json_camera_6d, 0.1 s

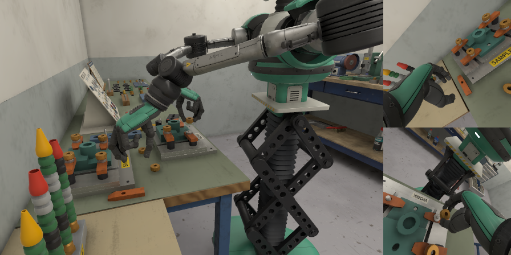R -9 -35 872, 1 95 32, 99 -6 15, 23, tips 15 28 124, 24 66 125, 7 67 125, -10 43 56, -22 42 51. L -139 65 577, 1 94 33, 97 -8 22, 38, tips 15 -20 124, 24 -73 125, 6 -73 125, -10 -40 66, -21 -39 59. Base. Camera 381, -1 -94 -33
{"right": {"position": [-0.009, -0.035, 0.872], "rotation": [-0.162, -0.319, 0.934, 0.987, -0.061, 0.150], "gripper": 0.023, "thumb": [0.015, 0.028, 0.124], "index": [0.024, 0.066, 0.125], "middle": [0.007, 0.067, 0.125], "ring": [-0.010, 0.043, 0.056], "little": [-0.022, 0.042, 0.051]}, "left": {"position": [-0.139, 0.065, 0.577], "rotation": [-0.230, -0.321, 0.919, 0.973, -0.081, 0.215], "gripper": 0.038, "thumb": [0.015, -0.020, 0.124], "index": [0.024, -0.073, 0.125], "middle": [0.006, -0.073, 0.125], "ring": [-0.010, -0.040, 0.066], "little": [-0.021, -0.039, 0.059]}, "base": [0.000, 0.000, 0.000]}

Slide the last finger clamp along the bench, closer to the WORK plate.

{"right": {"position": [-0.009, -0.033, 0.873], "rotation": [-0.163, -0.323, 0.932, 0.987, -0.057, 0.153], "gripper": 0.008, "thumb": [0.016, 0.039, 0.121], "index": [0.023, 0.061, 0.124], "middle": [0.007, 0.063, 0.124], "ring": [-0.011, 0.043, 0.056], "little": [-0.021, 0.041, 0.051]}, "left": {"position": [-0.139, 0.065, 0.578], "rotation": [-0.230, -0.321, 0.919, 0.973, -0.081, 0.215], "gripper": 0.038, "thumb": [0.015, -0.020, 0.124], "index": [0.024, -0.073, 0.125], "middle": [0.006, -0.074, 0.125], "ring": [-0.010, -0.040, 0.067], "little": [-0.021, -0.039, 0.059]}, "base": [0.000, 0.000, 0.000]}
